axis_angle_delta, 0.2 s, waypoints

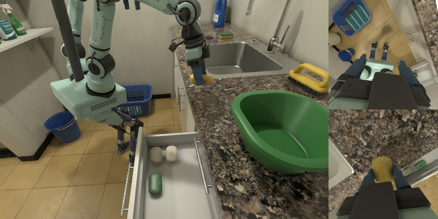R 107 -636 979, 10 -24 -97, -93 -37 0, 53. L 297 -20 1176, 0 0 -100, 0 -100 0, 94. Camera -359 -902 1264, 53 56 -64, 68 -73 -7

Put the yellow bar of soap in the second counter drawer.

right position: -4.5 -0.8 0.0; rotation: 0.00 0.00 -1.00 1.0; gripper: 4.4
left position: 0.0 0.0 0.0
